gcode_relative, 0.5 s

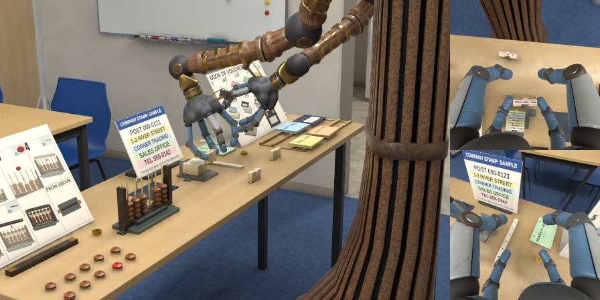R 422 -342 162, 78 -1 -63, -46 -69 -55, 105, tips 0 -62 178, 63 0 178, 0 63 179, -62 0 179. L 447 -96 113, -43 16 -89, -36 87 33, 80, tips 0 50 178, 49 0 178, 1 -50 179, -51 1 178. Base. Camera 189 2066 772, 10 -95 -29, -99 -11 -1

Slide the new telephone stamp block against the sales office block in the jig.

T1 G91 G1 X0.0 Y0.4 Z0.1 A0.0 B0.0 C0.0 S105.7
T2 G91 G1 X7.1 Y-20.8 Z-12.7 A-0.4 B0.0 C-4.5 S78.6
